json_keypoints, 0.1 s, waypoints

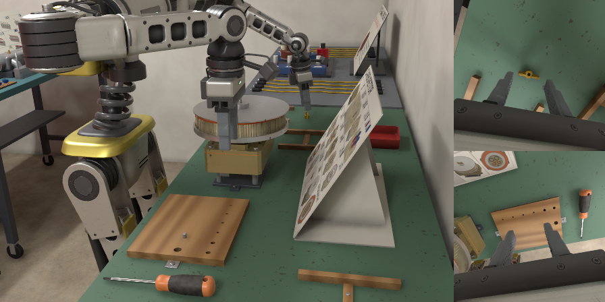R 365 -296 212, 0 0 -100, 1 -100 0, 50. L 431 519 50, 14 4 -99, 27 -96 0, 54. Base. Camera 586 -1163 529, -24 90 -36, 97 24 -4
{"right": {"points": [364.8, -296.3, 332.1, 364.2, -261.2, 212.2, 365.2, -331.0, 212.0]}, "left": {"points": [414.8, 514.7, 169.1, 441.4, 483.2, 50.4, 421.1, 554.8, 50.2]}, "base": [0.0, 0.0, 0.000]}

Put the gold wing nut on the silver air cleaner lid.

{"right": {"points": [364.9, -296.2, 332.1, 364.3, -261.1, 212.1, 365.3, -330.9, 212.0]}, "left": {"points": [415.6, 514.0, 159.5, 442.1, 482.5, 40.8, 421.8, 554.0, 40.5]}, "base": [-0.4, 0.0, 0.000]}
